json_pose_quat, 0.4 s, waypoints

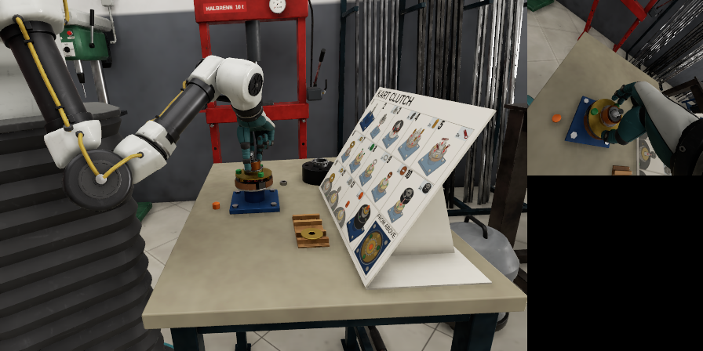R 398 -211 962, 0 0 -100, 74 68 0, 66, tips 15 6 125, 24 88 126, 6 87 125, -10 41 61, -22 40 55. Base. Camera -20 -849 1185, 55 77 -32, 81 -59 -5
{"arm": {"position": [0.398, -0.211, 0.962], "rotation": [0.001, -0.402, -0.916, 0.000], "gripper": 0.066, "thumb": [0.015, 0.006, 0.125], "index": [0.024, 0.088, 0.126], "middle": [0.006, 0.087, 0.125], "ring": [-0.010, 0.041, 0.061], "little": [-0.022, 0.040, 0.055]}, "base": [0.000, 0.000, 0.000]}

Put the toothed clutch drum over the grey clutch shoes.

{"arm": {"position": [0.400, -0.211, 0.983], "thumb": [0.015, 0.005, 0.124], "ring": [-0.010, 0.041, 0.065], "little": [-0.022, 0.039, 0.059]}}
